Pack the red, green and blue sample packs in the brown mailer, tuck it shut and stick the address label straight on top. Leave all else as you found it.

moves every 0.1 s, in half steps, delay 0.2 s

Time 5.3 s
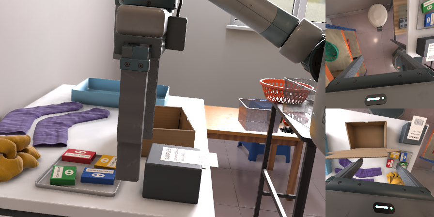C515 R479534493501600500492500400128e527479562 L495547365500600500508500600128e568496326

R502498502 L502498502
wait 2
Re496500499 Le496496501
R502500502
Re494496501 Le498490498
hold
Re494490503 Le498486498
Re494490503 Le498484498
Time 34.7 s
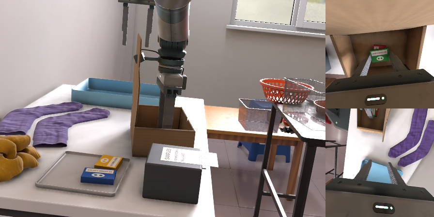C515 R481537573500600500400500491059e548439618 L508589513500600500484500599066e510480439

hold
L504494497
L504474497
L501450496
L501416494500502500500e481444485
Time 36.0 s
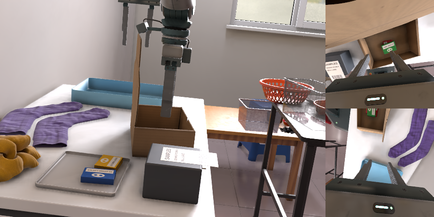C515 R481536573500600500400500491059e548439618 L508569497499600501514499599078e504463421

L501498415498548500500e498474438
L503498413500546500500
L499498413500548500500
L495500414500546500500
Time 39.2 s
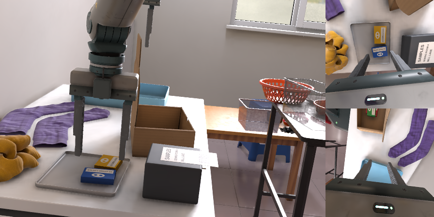C515 R481536573500600500400500491059e548439618 L474581445499600500600501500078e509462386

L502546502e499534522
L500544502e500536524
L502538500
L502534498
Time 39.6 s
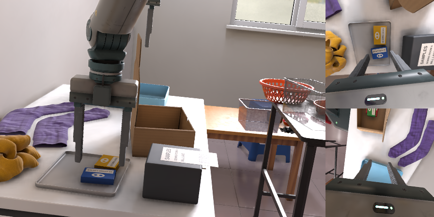C515 R481537573500600500400500491059e548439618 L474585446500600500600500500078e509465388

L502520498
L502510498
hold
hold
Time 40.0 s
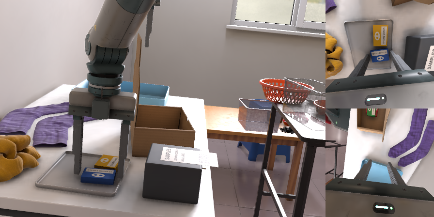C515 R481536573500600500400500491059e548439618 L474592446500600500600500500078e510469390

hold
L502498500500500500497
L502498500500500500496
hold
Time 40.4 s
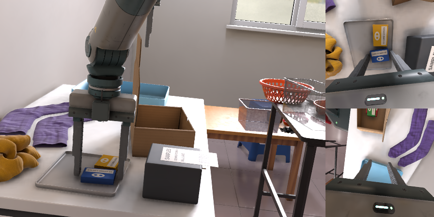C515 R481536573500600500400500491059e548439618 L474592446500600500600500500075e510470390

L502498500500500500497
hold
L502498498500500500497
hold
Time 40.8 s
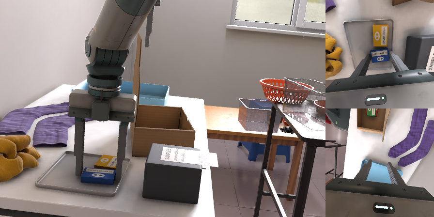C515 R481536573500600500400500491059e548439618 L474592446500600500600500500071e509470390

L504498497500500500497
hold
hold
hold
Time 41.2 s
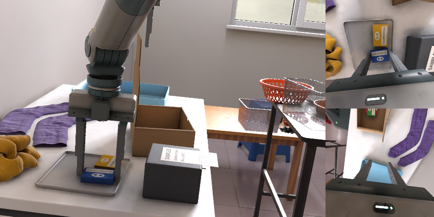C515 R481536573500600500400500491059e548439618 L474592446500600500600500500066e509470390

hold
L502470500
L502440500
L502402500500496500500
L510388500500490500500e494426477
L530400513500476500500
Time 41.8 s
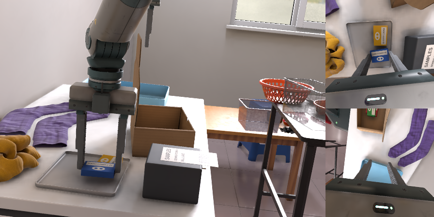C515 R481537573500600500400500491059e548439618 L474584446500600500600500501066e509464388

L553430526500466500500
L573464539500456500500
L582482544500454500500
L584492548502454500500
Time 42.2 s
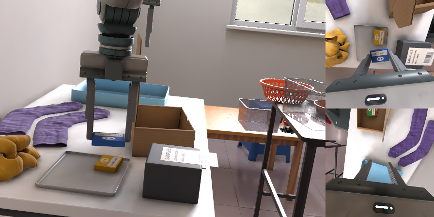C515 R481536573500600500400500491059e548439618 L481571450499600500598501518066e509454385

L584494546502454498500e493506523
L584496546502454498500e492508530
L580496548500452498500
L573496553500452500500
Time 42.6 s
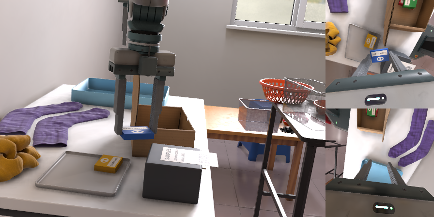C515 R481537573500600500400500491059e548439618 L494570458499600500590500543066e508455388

L564496559500452500500
L551496567502454500500
L540496575502454498500
L525498581502454498500e491524572
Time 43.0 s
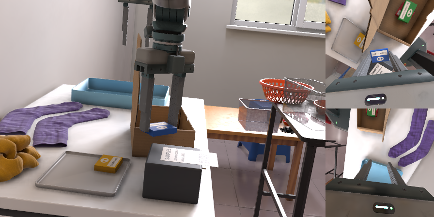C515 R481536573500600500400500491059e548439618 L505569468499600500575501567066e506458395

L515498587502454500500
L508498590500454500500
L506498592500454500500
L505498594502454500500
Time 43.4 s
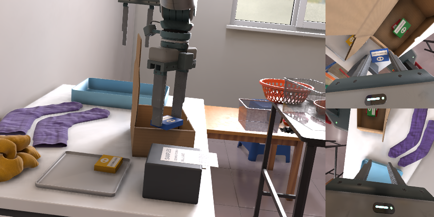C515 R481537573500600500400500491059e548439618 L508569483500600500554500584066e505462407

L505498594502454502500
L503496595502454502500e506518588
L504502592500454500500
L503520587502456500500
